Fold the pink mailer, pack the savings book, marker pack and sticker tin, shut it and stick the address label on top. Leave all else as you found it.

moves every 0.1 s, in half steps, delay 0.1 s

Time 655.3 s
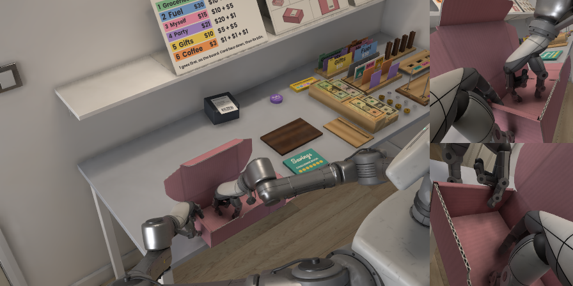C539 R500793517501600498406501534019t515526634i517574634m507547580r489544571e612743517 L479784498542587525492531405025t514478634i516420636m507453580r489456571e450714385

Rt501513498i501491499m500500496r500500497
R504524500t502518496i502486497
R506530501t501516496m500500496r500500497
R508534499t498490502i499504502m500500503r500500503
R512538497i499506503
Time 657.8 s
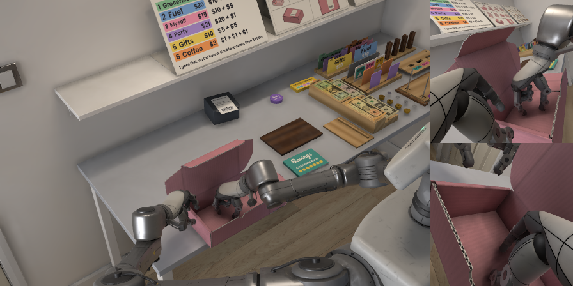C539 R500793517498600500407498538020t515528634i515580636m507547580r489544571e613745516 L473770496539587529479539411019t515474634i517424635m507453580r489457572e448705380

R525532486t498487501 L461500492521528516500t500501500i500501500m500500501r500500499
R530532479i502487498 L463500493521528516500t500501500m500500501r500500499
R530532477t497486502 L463498491523528516500t499505501i499494501r500500501
R524532480i502487498 L463500491523526514500
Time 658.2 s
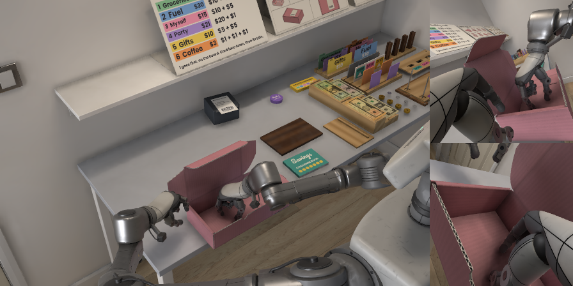C539 R504793514498600501408498538017t515528634i516575635m507547580r489544571e616747516 L464769495536586535456549425017t515473634i517426635m507453581r489456571e448709381

Ri502491498 L461500490521524514500
Rt497483502i500501500 L474500496513516509500
Rt497482502i499507501 L492500499504508504500
Rt497482501i499509501 L502500502
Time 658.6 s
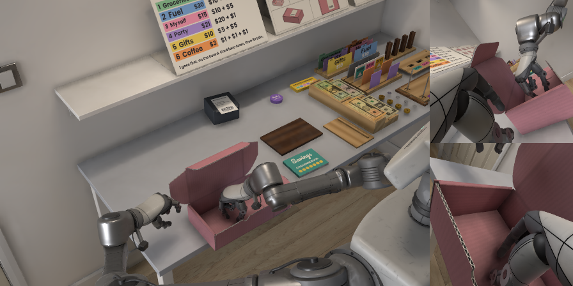C539 R504793513501600500407501538013t515529634i517568634m507547580r489544571e616747516 L459769493535585540444553436018t515474634i517425635m507453581r489456571e449711383

R509530495500502500500t497481501i499508501
Rt497480502i499509502
Ri499510502
Rt496479502i498511502 L498498502
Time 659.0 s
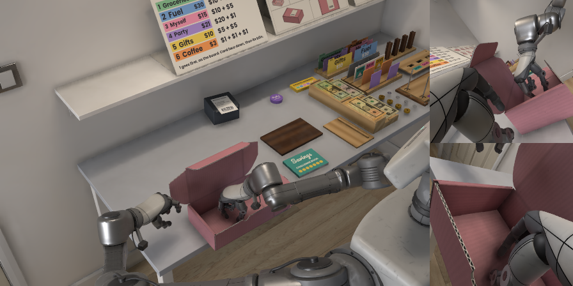C539 R504793513501600500408501538015t515528634i517571634m507547580r489544571e615747516 L459769493534585540444553436018t515474634i517425635m507453581r489456571e449711383

R511530495i498512502 L480498522502504498500
Rt496479501i498512502 L460498544505508494500
Rt497478501 L448498559505510494500
Ri499512502 L450498560504510496500
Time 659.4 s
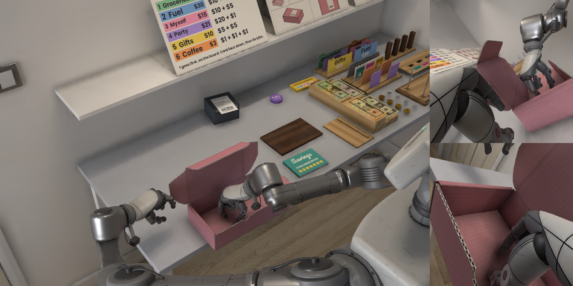C539 R504793513500600500408500538018t515526634i516573635m507547580r489544571e616747516 L450769502540582540443557441018t515474634i517425635m507453581r489456571e453715397

Ri499512502 L491496551
Rt497480501i499513502 L537496538500502500500e511498529
Ri499513502 L552496501e483484468
Ri499513502 L546498464e472484433
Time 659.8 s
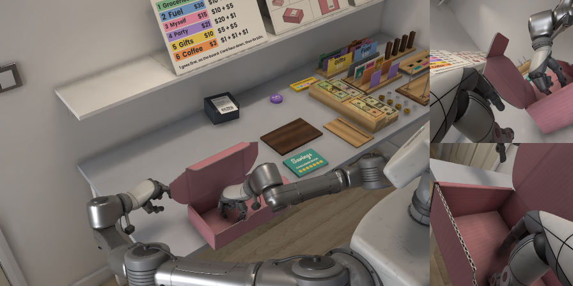C539 R504793513500600500408500538022t514523634i516574635m507547580r489544571e616747516 L455768506541582540442557442018t515474634i517425635m507453581r489456571e456715404

Rt497483501i499513501 L545500450e473488423
Rt497484501i499513501 L552498459
Rt498485501 L560496479500496500500
Rt498486501i499513501 L564490500500488498500
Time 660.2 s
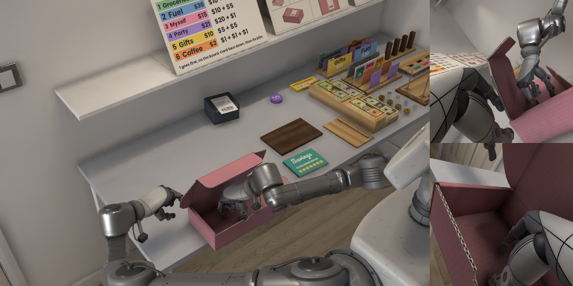C539 R504793513500600500408500538024t514522635i516576635m507547580r489544571e616747516 L464768499540582541442557441017t515474634i516427635m507453580r489456571e451713390

Rt498488501 L559490513502478498500
L552492519502470498500i499495501
Rt498489500 L544494522500464500500i499493501
Rt498490500 L538496524500462500500i499492502
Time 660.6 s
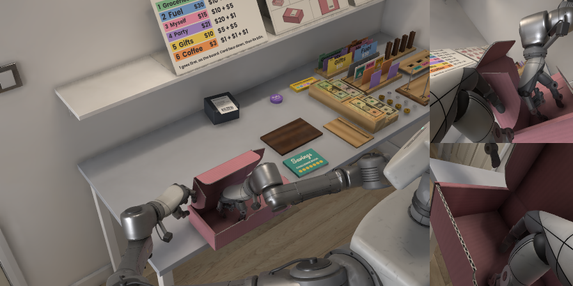C539 R504793513500600500408500538025t514522635i516579635m507547580r489544571e616747516 L475766503529582549458557429017t515474634i516428635m507453580r489456571e450715381

Rt498491500i499508501 L534498527500462500500i500492501
L527500531502462500500i500493501
Rt499492501 L523502534502462500500
Rt499493501i499506501 L517504536500462500500
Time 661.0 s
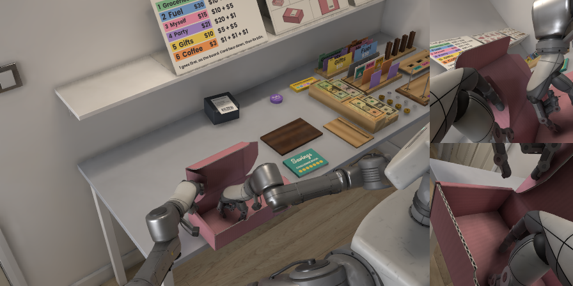C539 R504793513500600500408499538025t514522634i516579635m507547580r489544571e616747516 L479766508517582555476557421019t515474634i517424635m507453581r489456571e453723378

Rt499494501 L508504541500466500500i499496501
Ri499505501 L498504540502474500500
Rt499495501 L497504514502496500500
Rt499496501i499504501 L497500484500518500500i499498500
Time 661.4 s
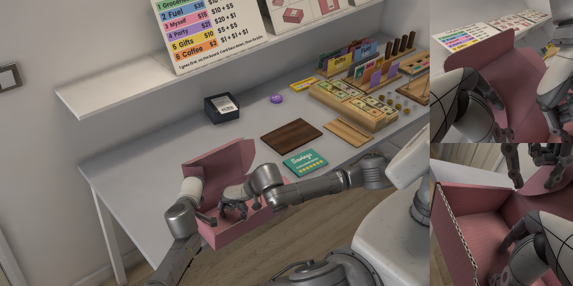C539 R504793513499600500407499538025t514522634i516579636m507547580r489544571e616747516 L479766514508582557489558419020t515474634i516422636m507453581r489456571e456730381

Rt499497501i499503501 L495496465500532500500
L492496461500536500500i500500499
Rt500498500i499502501 L485500464500538500500i500501500
Rt500499500 L479500470498538500500
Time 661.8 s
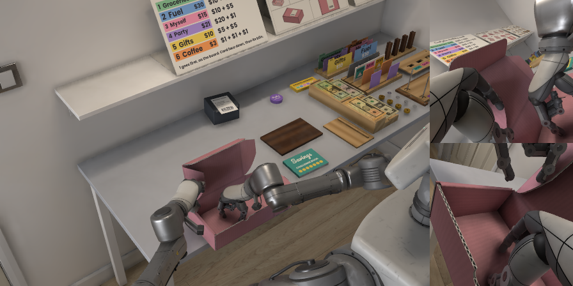C539 R504793513499600500407499538025t514522635i516579636m507547580r489544571e616747516 L478766507521582554469558424020t515474634i516423635m507453581r489456571e452721378

Ri499501501 L474500474498538500500i500501500
Rt500501501 L470500473498538500500i500501500
Ri499501501 L462500472498538498500i500501500
Rt500502500i499500500 L453500470498536498500i500501500
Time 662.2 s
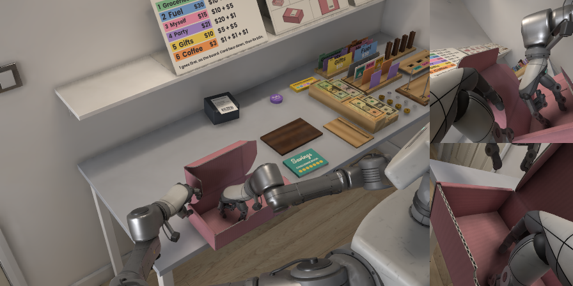C539 R504792513499600500407499538024t514522635i516578637m507547580r489544571e616747516 L472765499536582545448558437019t515474634i516424636m507453580r489456571e449713382

Rt500502500 L444502459498528500500
Rt501503500i500499500 L441504448498516500500
Rt501504500i500499500 L458504460498508500500
Rt501505500
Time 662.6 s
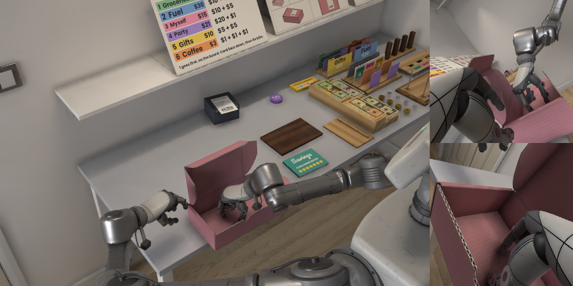C539 R504793513499600500407499538025t514522635i516578636m507547580r489544571e616747516 L462766491541582541442558442019t515474634i516424636m507453580r489456571e449710382

Ri500498499
Rt501506499
Ri500496499
Rt501506499
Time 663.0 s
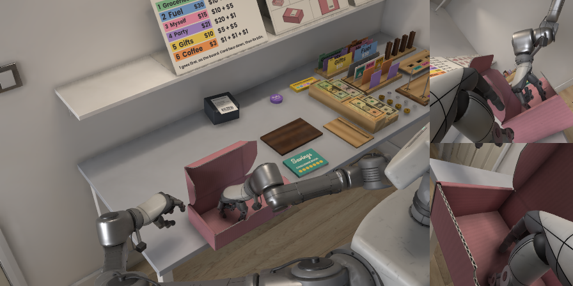C539 R504793513500600500407500538025t514523634i516579635m507547580r489544571e616747516 L462766491541582540442557442019t515474634i516424636m507453580r489456571e449710383

R508518501t501504499i500498500 L504500496500492500500t500501500
R510490503498502496500 L513502485500478500500
R520468506500496496500t500499500i500501500 L522502474500466500500
R535456509502482502500t499494500i500504500 L529498467500462500500
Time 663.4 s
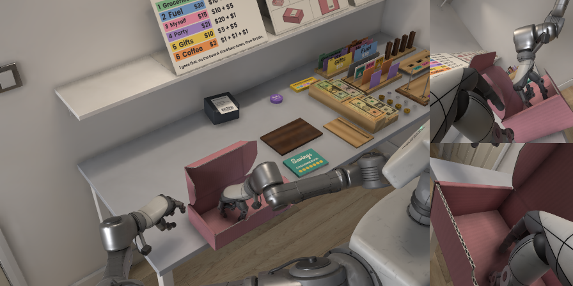C539 R507789514501600500406501535022t514525634i516579635m507547580r489544571e617746517 L464767488534582546453557433020t514475634i516424636m507453580r489456571e448710373

R551462511501472508500t499493500 L531496465500460502500
R557472515501466510500t499495500e571462537 L531498469500460502500
R557466515501468510500 L529502471500460500500
R555450511499476510500 L527504472500460500500
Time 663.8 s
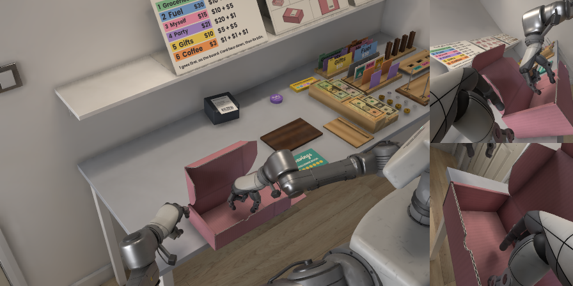C539 R516783516495600502401495516030t513519634i516583635m507547580r489544571e631738524 L469767483521583552471556423020t514475634i516424636m507453580r489456571e451715355

R559440510499482510500 L527504470500460500500
R567438512499484512500 L529502471500462502500
R578450521499482512500 L532502479498462502500
R589470534497478514500 L540502498492464501500
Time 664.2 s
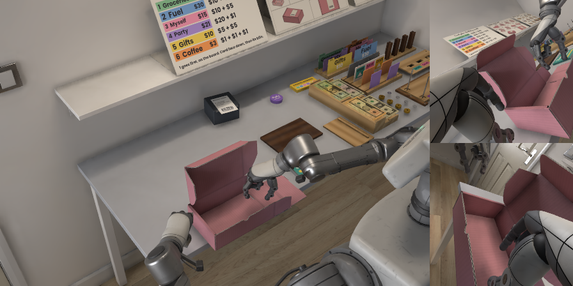C539 R529771519487599501401487503030t513519634i516583635m507547580r489544571e649729529 L473767477505584555493555417020t514475634i516424636m507453580r489456571e459728343

R596486543497474516500 L550500519484468501500
R598494545497472516500 L561498540478472498500
R586500548495472516500 L568498550472474497500
R561512554493472515500e537428507 L569498555470476497500
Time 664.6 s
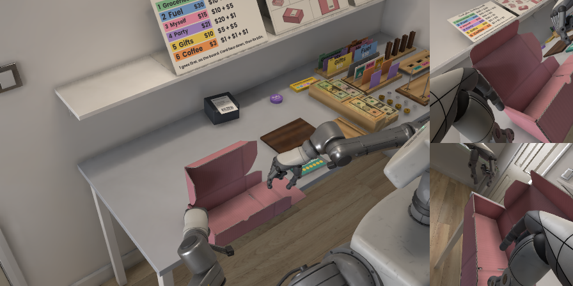C539 R548770528476597495404476484030t513519634i516583635m507547580r489544571e670713529 L484768483496591542513542410020t514475634i516424636m507453580r489456571e459735356

R537520560492472517500e510482501 L563500562468484499500
R525524559492472517500 L551510581464498497500
R521524556492470519500 L542526588464510497500
R519526558492470519500 L537548580468516495500
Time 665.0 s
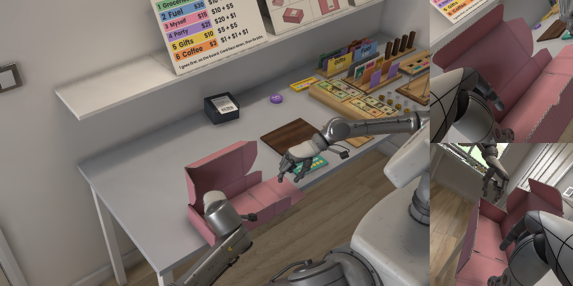C539 R554775540466593485413462467030t513519634i516583635m507547580r489544571e671716528 L496771498497598518517518403020t514475634i516424636m507453580r489456571e459734386

R516520544493476515500 L530566569474514496500
R508508521495486508500 L520578566478510496500
L511578555484508499500e531510573
L505570537492504499500e528516545
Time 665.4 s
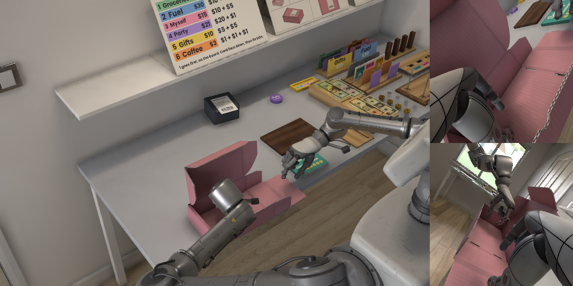C539 R556778546461589477421455459030t513519634i516583635m507547580r489544571e667723527 L501787512500600501509501400020t514475634i516424636m507453580r489456571e464734405

L500552518e520520520
L500528504
Li500499500
hold
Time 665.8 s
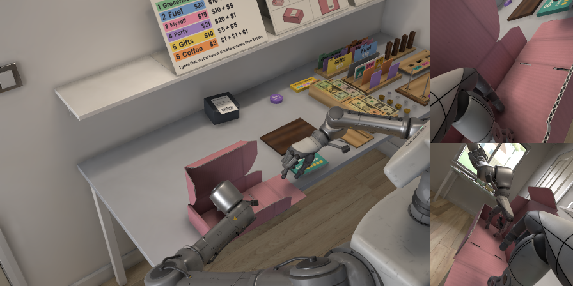C539 R556777546461589478421455459030t513519634i516583635m507547580r489544571e667723527 L501793514500600500508500400019t514475634i516425635m507453580r489456571e467736408

Li500498500
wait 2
R498498496 Li500497501
R496496496
Lt500500501
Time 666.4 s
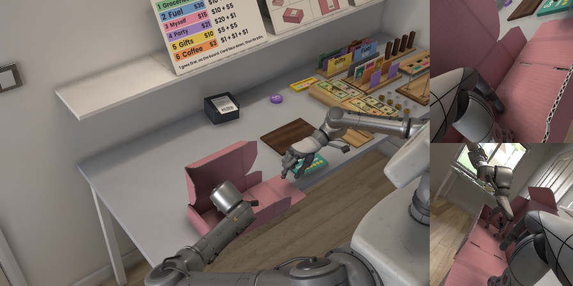C539 R556777545461589477421455459030t513519634i516583635m507547580r489544571e666723527 L501793515500600500508500400019t514475634i516425635m507453581r489456571e467736408

hold
R500500498 Li499496501
hold
Le521534492
Li499496500e542566484
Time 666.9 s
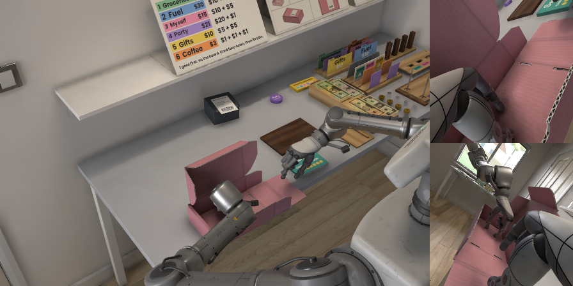C539 R556777545461589477421455459030t513519634i516583635m507547580r489544571e666723527 L501793514500600500508500400019t514474635i516425636m507453580r489456571e468738408

L498508496e556582483
Li499496500e566584486
Le573580491
Lt500500499e579576493
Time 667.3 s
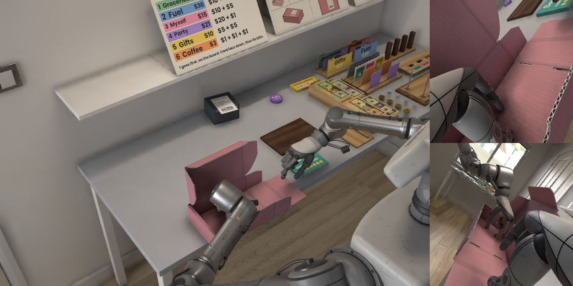C539 R556777545461589477421455459030t513519634i516583635m507547580r489544571e666723527 L501793515500600500508500400021t514475635i516423635m507453581r489456571e480754405

Le577564497
Li500498500
L496508496i500499501
Lt500497500i501502500m500500499
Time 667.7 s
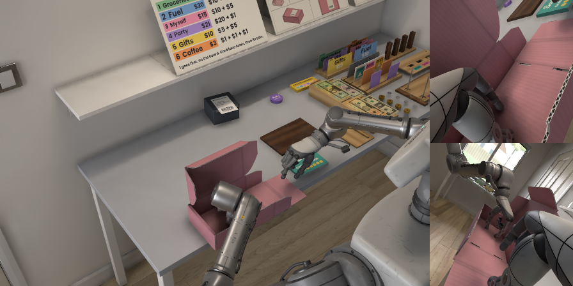C539 R556777545461589477421455459030t513519634i516583635m507547580r489544571e666723527 L501793515500600500508500400020t514474634i516423635m507453581r489456571e489761404

Lt500491499i501509499m500500497r500500498
Lt500501500i500501500m500501500r500501500
L497510494m500500501r500500501
L497516494t499505501r500500501
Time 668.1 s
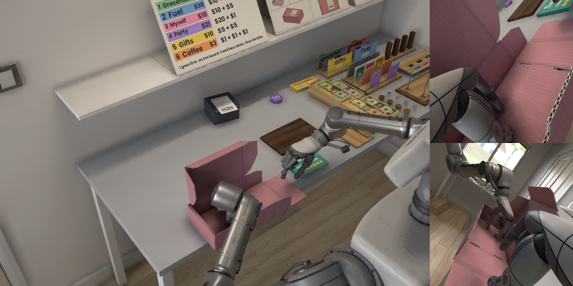C539 R556777546461589477421455459030t513519634i516583635m507547580r489544571e666723527 L501793515500600501508501400017t515472633i516424635m507453580r489457571e490762404

L497522494t499503501
L497528494t499503501
L497530494
L497532494t499504501
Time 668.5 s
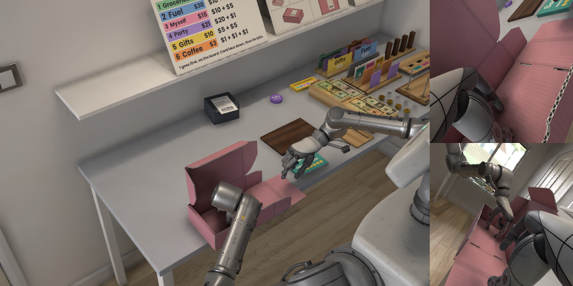C539 R556777545461589478421455459030t513519634i516583635m507547580r489544571e666723527 L501793515500600501508501400018t515473634i516424635m507453580r489457571e490761405

hold
Lt499504502
Lt499505501i501499501
R498498498 L497534492
R492496495500498502500e494516495 L497536492t499505501
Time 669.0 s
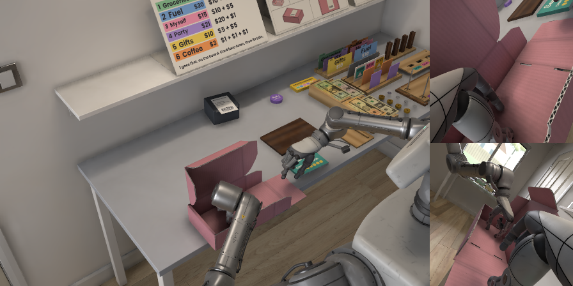C539 R556777545461589478421455459030t513519634i516583635m507547580r489544571e666723527 L501793515500600500508501400018t515474634i516425635m507453580r489457571e490761405

R489496491500496502500e491540485 L497540492t499505501i501498501
R487496491500494502500e484566472
R492498495500498500500e483578464 Li501497501
R504502504500502498500e486576459
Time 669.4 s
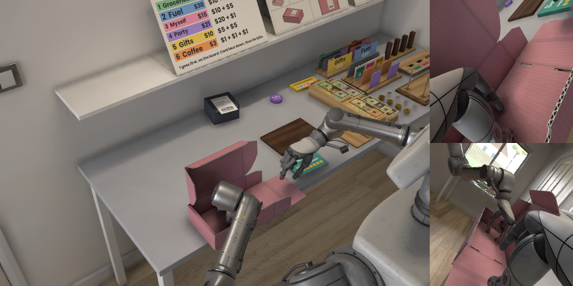C539 R554776544460589476423454457030t513519634i516583635m507547580r489544571e663735522 L501793515500600501508501400018t515474634i516426635m507453580r489457571e490761405

R509506509500506498500e491560465 L497540490t499505502i501496501
R507506507500504498500e494534479
R502502502500502498500e497512492 Lt499506502
Li500496501
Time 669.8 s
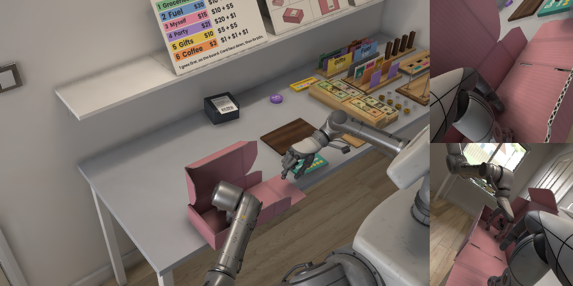C539 R556777545461589478421455459030t513519634i516583635m507547580r489544571e662743517 L501793515500600500508500400018t515473634i517425635m507453580r489457571e490761405

hold
Lt499507501
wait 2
R498500502 Lt499507501i500495501
Lt499508501
hold
Li500494501
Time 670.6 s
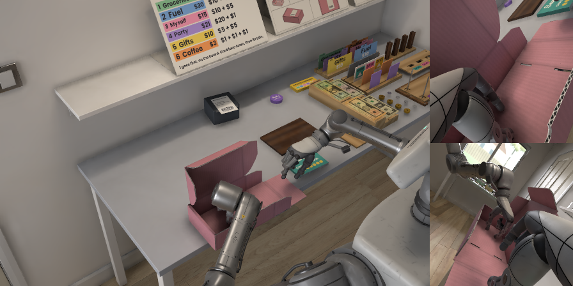C539 R556777545461589478421455459030t513519634i516583635m507547580r489544571e662743517 L501793515500600501508501400019t515474634i517425635m507453580r489457571e490761405

hold
R496502502
R483516527500500502500
R469534557499498506500 Li499493501
R459544575499498508500 Lt498509502
R455544578499500506500 L497542492
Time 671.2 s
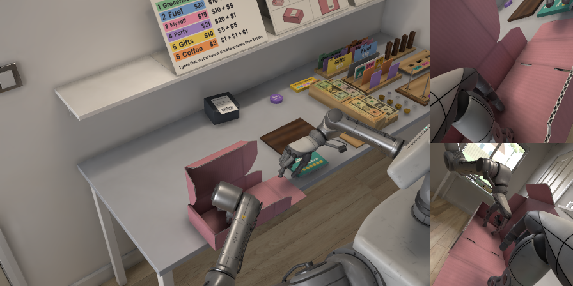C539 R552782553458588477423452458030t513519634i516583635m507547580r489544571e650744520 L501793515500600501508501400019t515474634i517425635m507453580r489457571e490761405

R447530575500500504500
R437512571
R433502530 Lt498509502
R438498480 Li499492502
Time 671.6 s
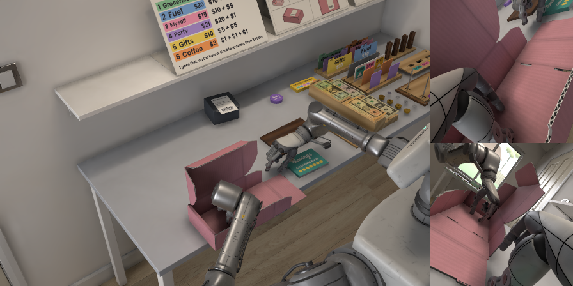C539 R541787568455586475425449459030t513519634i516583635m507547580r489544571e626737525 L501793515500600500508500400019t515474634i516425635m507453580r489457571e490761406

R471500447505502494500 Lt498509502
R508498432509502493500e586540482
R524498432517504490500 Lt498510501i499491501
R514498435525506486500
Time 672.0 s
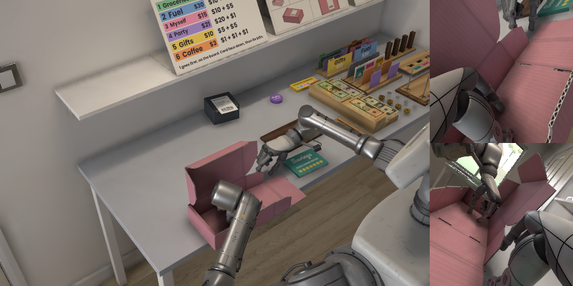C539 R537786557459589480422454457030t513519634i516583635m507547580r489544571e639744521 L501793515500600500508500400018t515474635i516426636m507453580r489457571e490761406

R498498440532508485500 Li499490501
R483498442533508487500 Li499490501
R471496445533508493500
R459498448534508499500 Lt498511501
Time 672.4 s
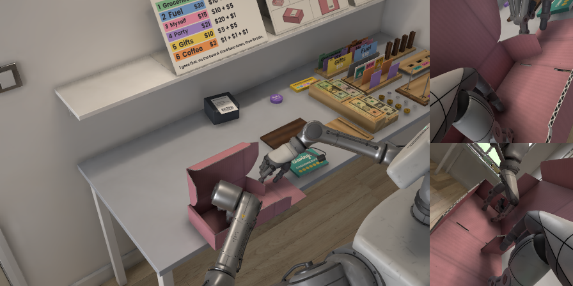C539 R536786546468595503415473454030t513519634i516582635m507547580r489544571e649746519 L501793515500600500508500400018t515474634i516425636m507453580r489457571e490761405

R444500457535508507500i501501500 Li499489501
R434502470535508513500
R433502490529506515500 Lt498511501
R439504504521504512500i500502500
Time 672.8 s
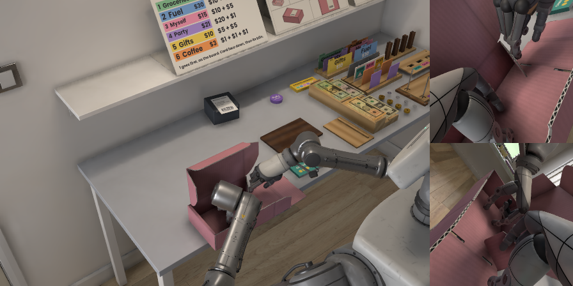C539 R525786539464589527414480453030t513519634i517582635m507547580r489544571e644753513 L501793515500600500508500400019t515474634i516425635m507453580r489457571e490761405

R485502507504502502500 Li499489501
R540500500487498493500i499503500 Li499488501
R572500507473494485500 Lt498512501
R572500521467492483500
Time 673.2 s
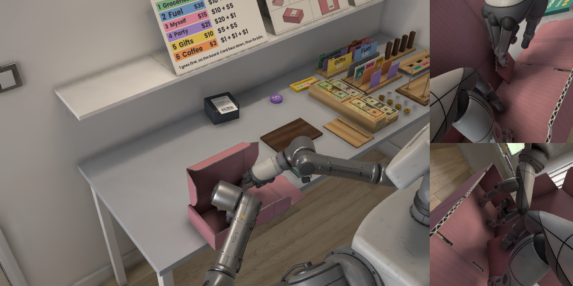C539 R526786539464590527414479453031t513519634i517584635m507547580r489544571e648750515 L501793515500600500508500400019t515474634i516425635m507453580r489457571e490761405

R565502532465492489500i500500501 Li499488501
R563502534464492499500i500499500
R577500517468492501500
R593496495474492498500 Li499487502
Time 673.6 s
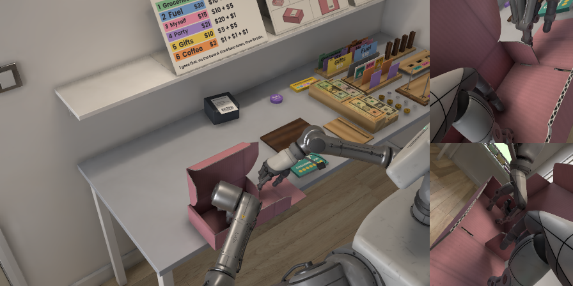C539 R542786543468595500416471454031t513519634i516583635m507547580r489544571e656743519 L501793515500600500508500400019t515474633i516425635m507453580r489457571e490761405

R602496481479494492500
R603496475481494490500
R589498454485494493500
R565500430 Li499486502
